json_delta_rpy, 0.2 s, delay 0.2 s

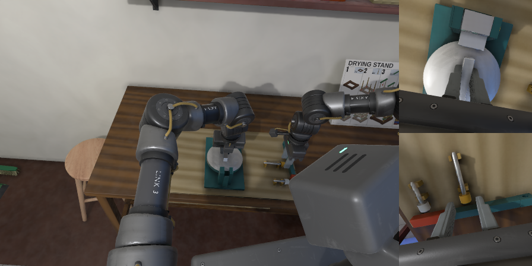R 513 -265 53, 0 0 -100, 97 -23 0, 36. L 584 -36 67, 24 -6 -97, -23 -97 0, 15. Base. Camera 33 199 806, 66 -15 -74, -18 -98 4

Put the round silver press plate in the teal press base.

{"right": {"position": {"x": -0.2, "y": -0.2, "z": -3.9}, "grip": 0.00}, "left": {"position": {"x": 0.1, "y": 0.1, "z": -0.5}, "grip": 0.28}}
